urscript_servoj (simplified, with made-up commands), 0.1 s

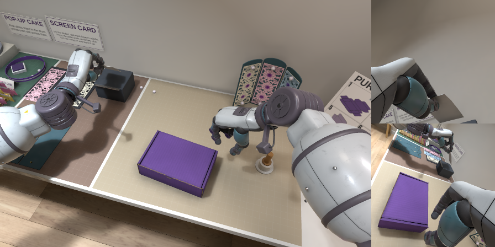R joints 70 66 -59 98 98 -58 -42, 672 -342 148, 1 0 -100, 45 89 0, 18, tips 21 31 153, 23 84 155, 9 55 93. L joints 50 31 -48 101 -42 -56 88, 853 134 187, 82 3 -57, -56 -19 -81, 0, tips 22 -49 153, 25 -65 155, 9 -54 82. Torso joints 513. Base. Camera 236 -320 745, 62 14 -77, 26 -97 3
right: servoj([1.2239, 1.1462, -1.0346, 1.7100, 1.7191, -1.0066, -0.7386])
right: rq_move(217)
right: set_thumb([0.021, 0.031, 0.153])
right: set_index([0.023, 0.084, 0.155])
right: set_middle([0.009, 0.055, 0.093])
left: servoj([0.8671, 0.5347, -0.8416, 1.7577, -0.7353, -0.9688, 1.5377])
left: rq_move(255)
left: set_thumb([0.022, -0.049, 0.153])
left: set_index([0.025, -0.065, 0.155])
left: set_middle([0.009, -0.054, 0.082])
set_torso([0.513])
set_base([0.000, 0.000, 0.0000])

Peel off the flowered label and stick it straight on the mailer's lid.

right: set_thumb([0.022, 0.032, 0.153])
right: set_middle([0.008, 0.055, 0.093])
left: servoj([0.8689, 0.5341, -0.8402, 1.7593, -0.7314, -0.9697, 1.5329])
left: set_thumb([0.022, -0.057, 0.150])
left: set_index([0.027, -0.057, 0.152])
left: set_middle([0.009, -0.054, 0.079])
set_base([0.000, 0.000, 0.0001])
